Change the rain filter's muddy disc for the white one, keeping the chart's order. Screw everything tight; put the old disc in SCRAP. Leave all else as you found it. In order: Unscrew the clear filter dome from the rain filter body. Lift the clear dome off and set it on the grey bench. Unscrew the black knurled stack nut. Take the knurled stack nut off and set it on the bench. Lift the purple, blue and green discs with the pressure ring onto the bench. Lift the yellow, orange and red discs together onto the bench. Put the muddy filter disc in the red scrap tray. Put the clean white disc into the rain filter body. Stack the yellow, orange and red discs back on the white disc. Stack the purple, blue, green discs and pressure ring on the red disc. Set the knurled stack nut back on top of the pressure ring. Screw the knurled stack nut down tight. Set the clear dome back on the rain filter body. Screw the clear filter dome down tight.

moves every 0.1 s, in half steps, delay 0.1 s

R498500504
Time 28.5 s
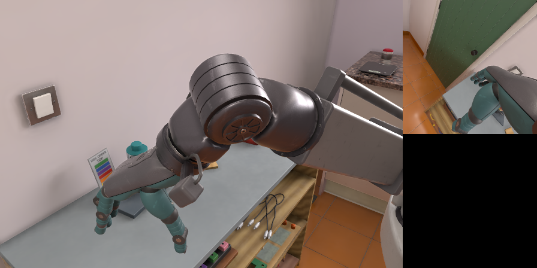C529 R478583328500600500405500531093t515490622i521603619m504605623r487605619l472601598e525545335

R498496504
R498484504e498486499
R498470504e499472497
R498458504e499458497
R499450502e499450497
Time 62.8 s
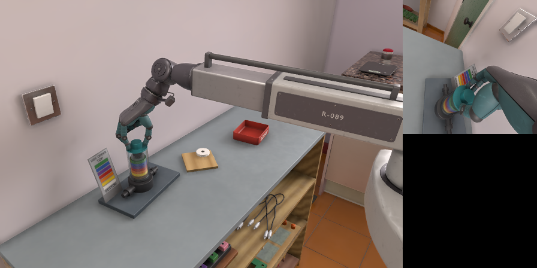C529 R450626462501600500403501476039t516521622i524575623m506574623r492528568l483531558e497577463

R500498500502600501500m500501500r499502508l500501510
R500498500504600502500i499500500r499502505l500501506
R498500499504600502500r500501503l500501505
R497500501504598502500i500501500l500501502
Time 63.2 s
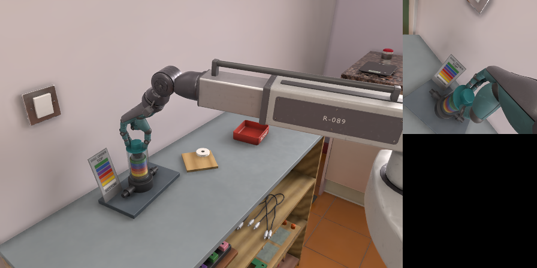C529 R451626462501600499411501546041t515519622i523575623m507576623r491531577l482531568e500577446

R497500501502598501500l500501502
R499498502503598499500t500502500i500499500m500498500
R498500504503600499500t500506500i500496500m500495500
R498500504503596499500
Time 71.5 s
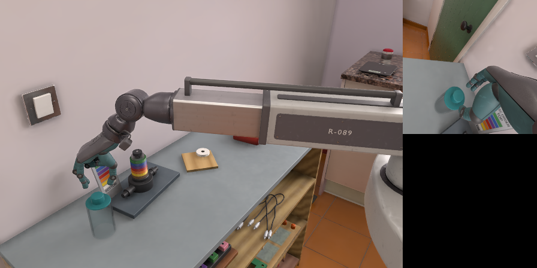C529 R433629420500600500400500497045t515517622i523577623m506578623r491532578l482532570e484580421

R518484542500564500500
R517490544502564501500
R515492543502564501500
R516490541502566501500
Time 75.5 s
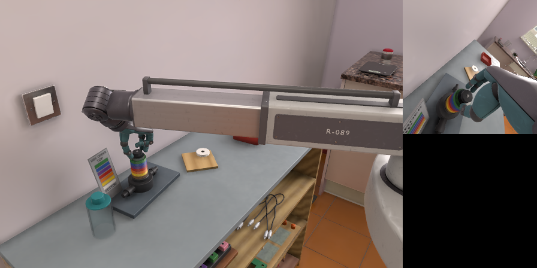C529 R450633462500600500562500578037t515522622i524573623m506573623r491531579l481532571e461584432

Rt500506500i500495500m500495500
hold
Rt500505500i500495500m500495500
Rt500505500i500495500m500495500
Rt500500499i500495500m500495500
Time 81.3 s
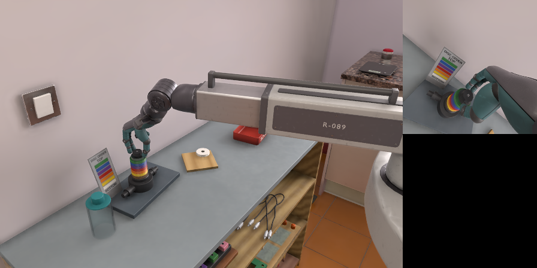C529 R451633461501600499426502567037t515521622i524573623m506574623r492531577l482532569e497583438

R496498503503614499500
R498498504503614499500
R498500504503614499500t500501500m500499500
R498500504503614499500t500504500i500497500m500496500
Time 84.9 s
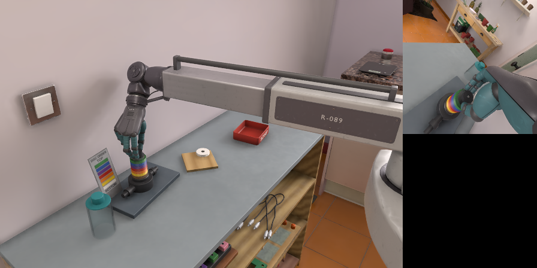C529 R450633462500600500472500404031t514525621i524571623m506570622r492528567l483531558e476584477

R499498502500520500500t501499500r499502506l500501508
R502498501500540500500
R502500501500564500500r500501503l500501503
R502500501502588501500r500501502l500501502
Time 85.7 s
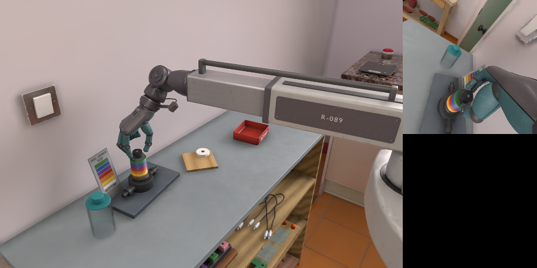C529 R450633462502600500410501457037t515521622i524573623m506573622r491531578l482532569e495583465

R500498500503614504500
R500498500504612502500
R497498501502614501500l500500501
R497498501502614501500
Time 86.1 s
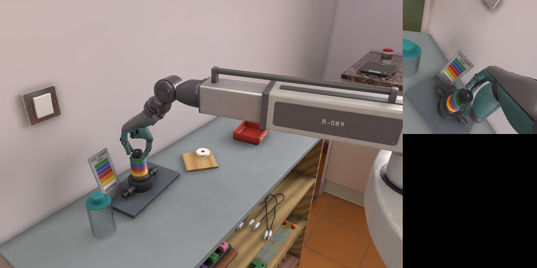C529 R451633462501600499407501536037t515521622i524573623m506573622r491531578l482533570e501583446

R497500501504614500500
R499500502504614500500
R498500504503612499500
R498500504503612499500
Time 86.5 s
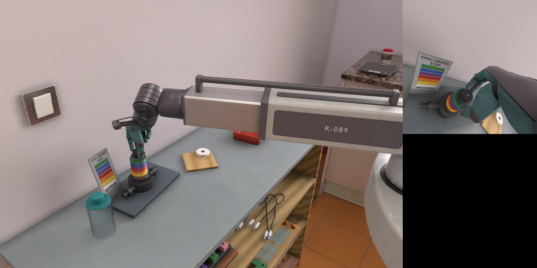C529 R450633461500600499463501593037t515521622i524573623m506573622r491531579l482532570e489583431

R496498503502614496500t500502500i500499500m500499500
R497500501501614498500t500504500i500497500m500497500
R499500502501604498500
R501500503502572496500t500504500i500497500m500497500
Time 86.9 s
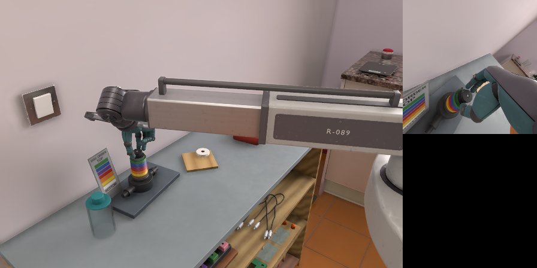C529 R450633462499600500542501591034t515523622i524572623m506572622r491531579l482532570e467583430

R501498503500540496500t500503500i500497500m500497500
R499500502499510497500t500503500i500497500m500497500
R499500502498486499500t500503500i500497500m500497500
R499500502500460500500t500504500i500497500m500497500
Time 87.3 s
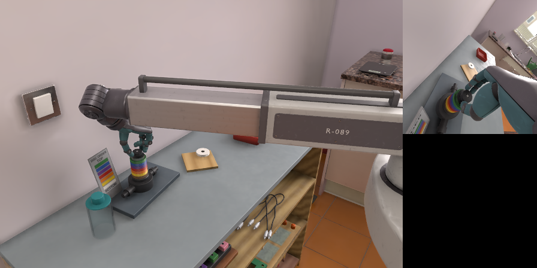C529 R450633462500600500570500571027t515527622i524569623m506568622r491531579l482532570e458584434

R500498500500436500500t500499500i500497500m500497500
R502500501500410500500i500497500m500501500
R502500501498394499500t499504499i500499500m500499500r500500499
R502500501500386500500t500510497i499497499m500496498r500499497l501499498
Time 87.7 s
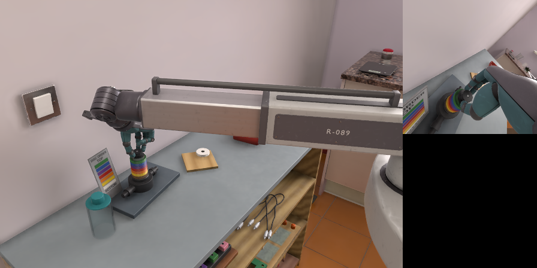C529 R450633462500600500534500594025t516527622i524567623m506567623r491531579l482532570e469583429

R500498500500386500500t501516496i499494499m500493498r500499496l501499496
R500498500499388502500t501515496i499492498r500499496l502499496
R499500502499386502500t501513496i499491498m500493498r500499496l502499496
R499500502499386502500r500499496l501500496
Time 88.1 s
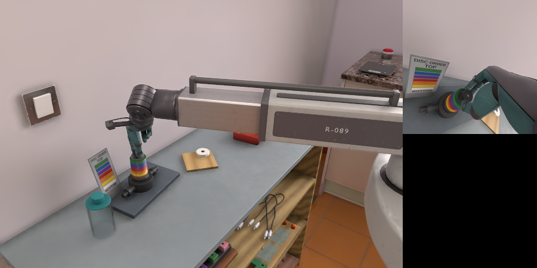C529 R450633462502600499456501590022t515530622i523567623m506566622r492530575l483531567e490583432

R499500502499386502500r500499496l501499496
R499500502497388501500t502513496r500499496l501499496
R499500502497388501500r500499496l501500496
R500500500497388501500
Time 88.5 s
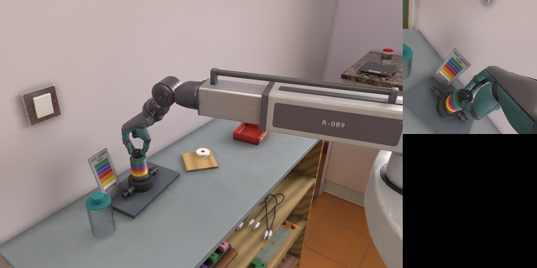C529 R450633462501600500404501529022t515530622i523566623m506566622r492529571l484530562e501583447

R500502500497386501500r500499496
R498502499498386499500t503514496r500499496l500500498
R498502499498386499500
R499502497498386499500
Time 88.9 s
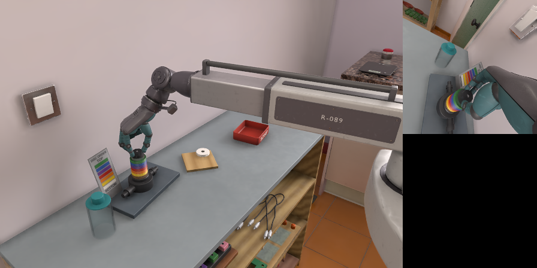C529 R450633462501600501413501450022t515529622i523566623m506566622r492528568l484531558e494583466

R501502498496398498500t502510497i500495499m500496499
R501502498496428498500t500503499i500499500m500499500r500500501
R501502498499462497500t500500499i500501500m500501500l500500501
R501500498501492498500t500500499i500501500m500502500
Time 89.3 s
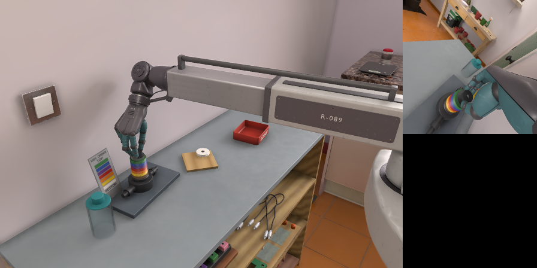C529 R450633462500600500466500406023t515528622i524566623m506565622r492527566l484531557e478583477

R500500500501514498500t500501500i500502500
R500500500500540500500t501500500i500502500m500502500
R500500500500566500500t501498500i500504500m500504500
R502500501500590500500t501495500i500505500m500506500r500501503l500501504
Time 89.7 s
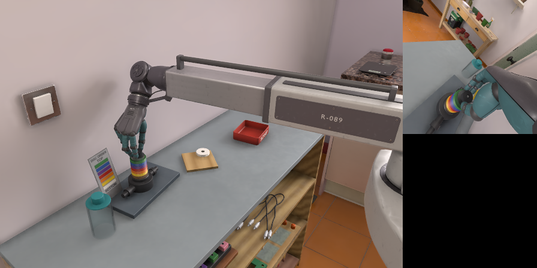C529 R450633462500600500459500409027t514526622i523568623m506567622r492527567l484531557e480583476

R502500501502604501500t501495500l499500505
R502500501502614501500t500497500i500503500r500502507l499501510
R499498502502614501500l499501506
R499498502503614504500r499502505l500501505
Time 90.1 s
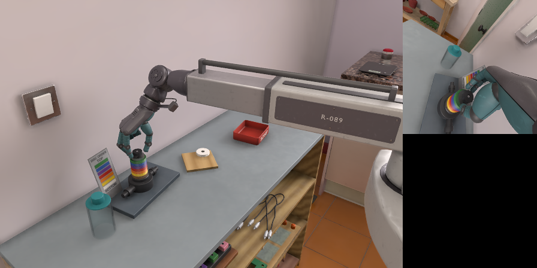C529 R450633462502600499410501457037t515521622i524573623m506573622r492529572l483531563e495583465

R499498502503612504500
R500498500504612502500r500501502l500501502
R498498499504614502500r500501502l500501502
R497496501504614502500l500501502
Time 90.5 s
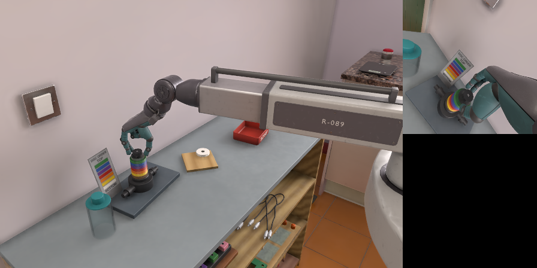C529 R451633462502600498407502536037t515521622i524573623m506573622r491531577l482532568e500583446

R496498503504614500500
R496498503504614500500l500500501
R496498503504614500500l500500501
R498498504503614499500
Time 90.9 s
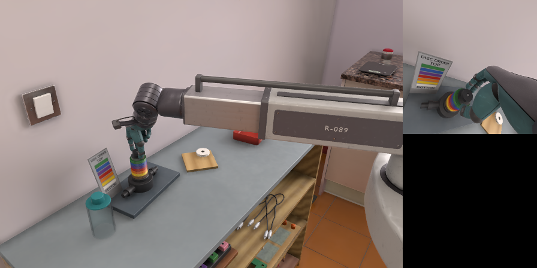C529 R450633461500600498463502593038t515521622i524574623m506573622r491531578l482533569e489583432

R498498504503614499500t500502500i500499500m500499500l500500501
R497500501503614499500t500505500i500497500m500496500
R497500501503604499500
R498498504501574498500t500504500i500497500m500496500
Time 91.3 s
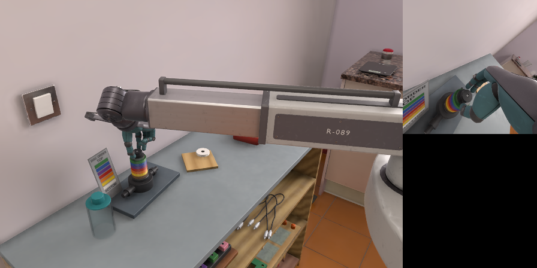C529 R450633461499600499542501591034t515523622i524572623m506572622r491531579l482532570e467583430

R500498504501542498500t500504500i500497500m500496500
Ri500497500m500496500
R499500502499504497500t500504500i500497500m500496500
Rt500499500i500497500m500501500
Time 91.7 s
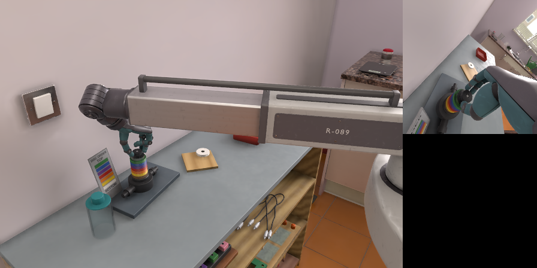C529 R450633462500600500571500570026t515527622i523569623m506567623r491531579l482532570e458583434

R499500502500500500500i500496500
R499500502500498500500t500505499i500499500m500497499r500500499
R499500502500492500500t501511497i499497499m500494498r500499496l501499497
R500500500500480500500t501508498i499498499m500495499
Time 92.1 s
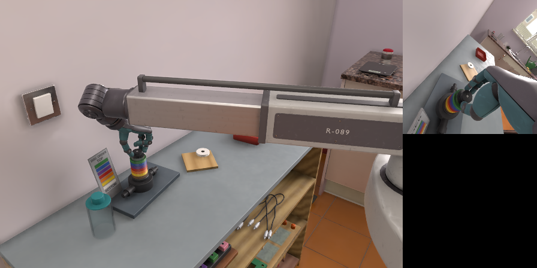C529 R450633462501600500571500570025t515527622i524567623m506567623r491531578l482532570e458583434

R500500500500460500500t501507498i500497499r500499496l502499496
R501500503500436500500t500508498i500496500m500495499r500499496l502500496
R501500503499412502500t499509497i500495499m500494498r500499496l502500496
R500500500499396502500t499511497r500499496l501499496
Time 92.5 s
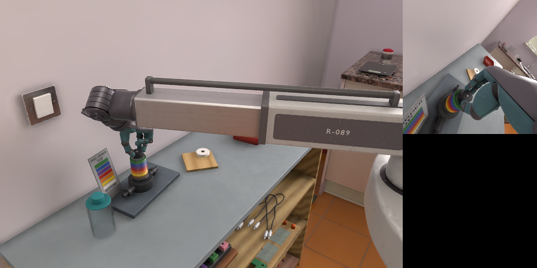C529 R450633462501600500549500587023t516529622i524567623m506566623r492530574l483531565e464584430

R500500500500388500500t500512497i499495499m499493498r500499496l500499496
R500500500500388500500t500513496i499494499m499492497r500499496l500499496
R500500500499388502500r500499496
R501500503497388501500r500499496l500500498
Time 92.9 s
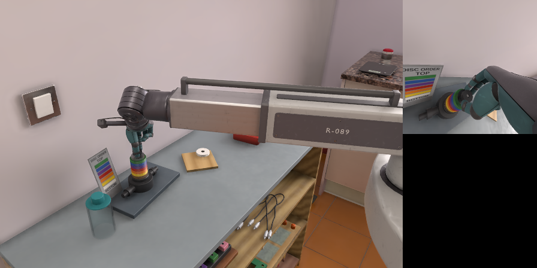C529 R450633462501600500474500597022t516530622i524567623m506567623r492529570l483530560e485583430

R502500501497386501500r500500496
R500500500499386502500r500500496l500501499
R499500502497388501500
R499502502497388501500
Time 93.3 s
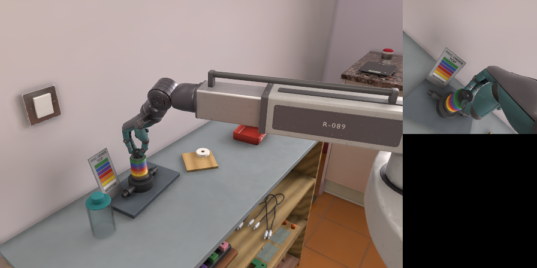C529 R450633462502600501412501547022t515530621i524566623m505567623r492528566l483530557e500583443

R499502502496388500500
R499502502496388500500r500501498
R499502502496386500500
R500502500496386498500
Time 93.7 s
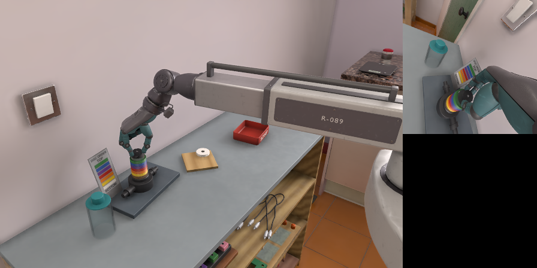C529 R450633462501600501405501469021t515530622i524566623m505566622r492528565l483531557e497583462

R498502499496386498500
R498502499496396498500t500509497i500497499m500495498r500500499
R500502500496426498500t500503500i500499500m500499500r500500499
R500502500497462496500t500501500i500501500m500501500r500499500l501500500
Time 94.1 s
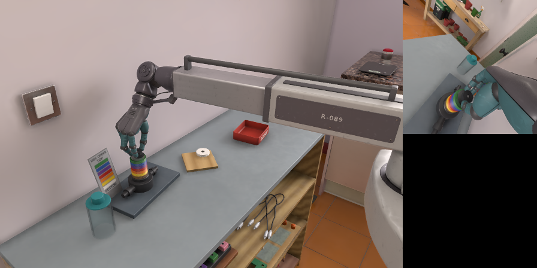C529 R450633462499600501456500410022t515529622i524565622m505565622r492529564l483531557e482583475

R500500500499492497500t500500499i500502500m500502500r499500500l501500500
R500500500499514497500t500500499m500502500r499500500l499500500
R500500500499540497500i500502500m500502500r500501500l499500500
R500500500500564500500t500497500i500504500m500504500
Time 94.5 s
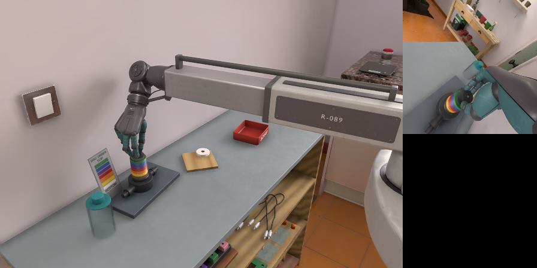C529 R450633462500600500466500406025t515527621i524567622m505568622r492529565l483531556e478583477

R500500500500588500500t500494500i500505500m500505500r500500503l500501504
R502500501500606500500t500494500i500505500r500499506l500500508
R502498501502614501500t500497500m501502500r500499507l500500510
R500498500502616501500r499502508l500500505
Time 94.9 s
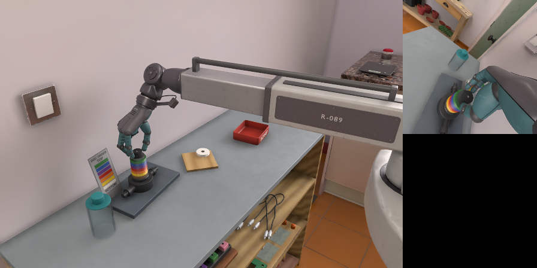C529 R450633462501600500420501440035t515522621i524572623m505572622r492529568l482531560e492583469

R500498500501614503500t500500501l501500505
R499498502503614504500m500501501r499502504l501501504
R499498502504614502500r500501503l500501502
R498498499502612501500l500501502
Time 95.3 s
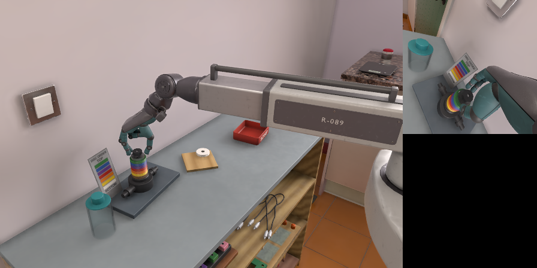C529 R451633462501600499402501518037t515521622i524573623m506573623r491531576l482531567e501583451

R498500499502614501500l500501502
R497500501504616500500l500501503
R496498503504614500500
R496498503503612499500l500500501
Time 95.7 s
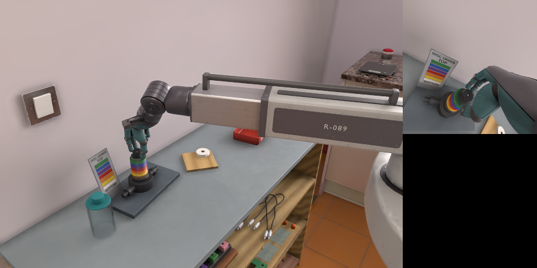C529 R451633461500600498445502584038t515521622i524573623m506574623r491531578l482532570e493583434

R498498504503614499500
R498500504503616499500t500504500m500496500
R499500502501616498500t500506500i500497501m500494500
R499500502501604498500t500506500m500494500
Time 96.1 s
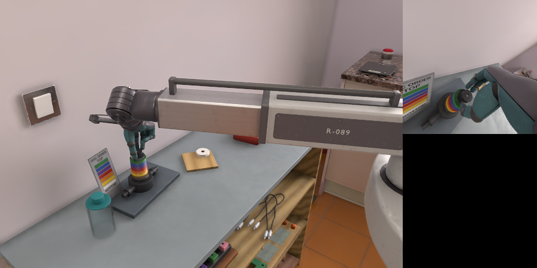C529 R450633461499600499522501597036t515522622i524573623m506573623r491531579l482532570e473583429

R498498504502574496500t500505500i500496500m500494500
R500498504502540496500t500505500i500494500m500494500
R501500503499510497500t500505499i500492499m500494499
R501500503498486499500t501500499i500493499m500499499
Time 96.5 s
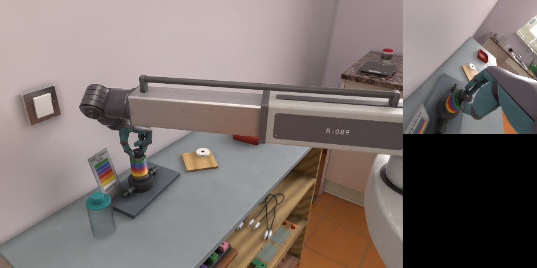C529 R450633462500600501570500572025t514528623i524569623m506566624r491531579l482532570e458583433

R499500502498460499500t501503499i500497500m500497499
R500500500500436500500t501510497i499496499m500495498r500500498l501500499
R500500500500410500500t501515496i499494499m500493498r500499496l501499496
R500500500500396500500i499493498m500492497l502499496
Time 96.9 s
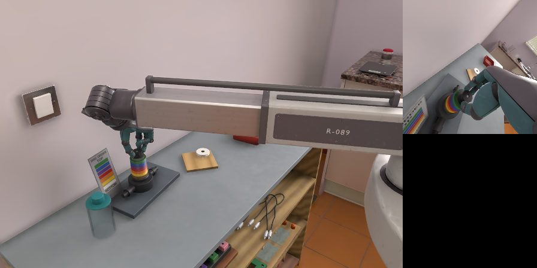C529 R450633462501600500549500587023t515528622i524566623m506565623r491531578l482532570e464583431

R499498502500388500500t501515496i499491498m500491497r500499496l502499496
R499500502499388502500t502516495r500499496l501500496
R500500500499388502500m499491497r500499496l501499496
R500500500499388502500r500499496l501499496
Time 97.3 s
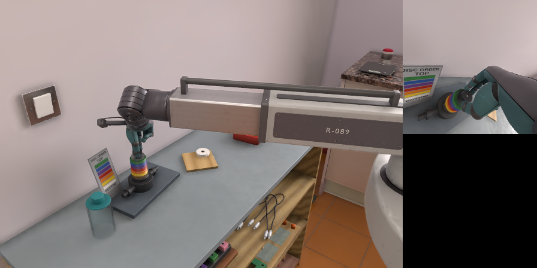C529 R450633462501600500474501597021t514529622i524565623m507564623r492530574l483531564e485583430

R500500500497386501500i498490498m499490496r500499496l501500496
R500500500497386501500r500499496l500500497
R500500500497388501500r500499496
R500502500497388501500r500499496l500500498
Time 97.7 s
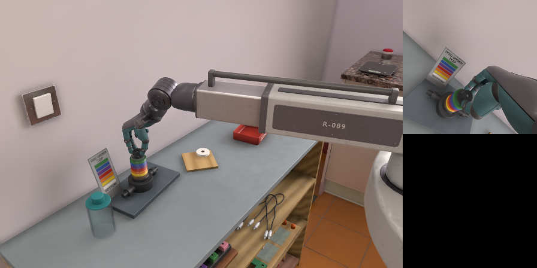C529 R450633462502600500412501547021t515530622i524566623m506565623r492529569l484530559e499583443

R500502500497388501500
R500502500496386500500t502515495r500500496l500501499
R500502500496386498500
R501502498496386498500
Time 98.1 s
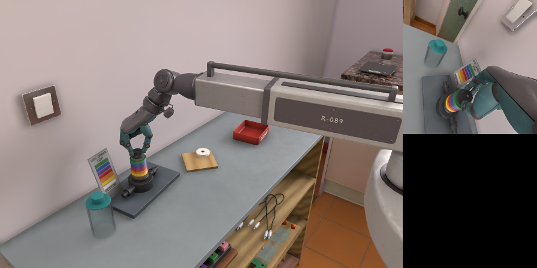C529 R450633462500600501405501469021t514529622i524566623m505564623r492528566l483531557e498583462

R501502498496386498500
R500502500496398498500t501511497i499494499m500494498
R500502500497428496500t501503500i500499500m500499500r500500499
R500502500497460496500t501500500i500501500m500501500r500500501
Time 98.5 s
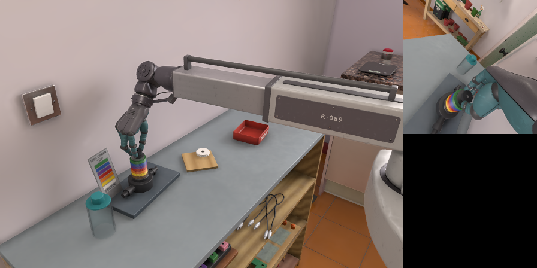C529 R450632462499600501455501411021t514528622i523565623m505564623r492528565l483531556e482583475

R500502500497484496500i500501500m500501500r500500501
Rt500500499i500502500m500502500r499500500
Rm500502500r500500499
R500500500500500500500t500497500i500504500m500505500
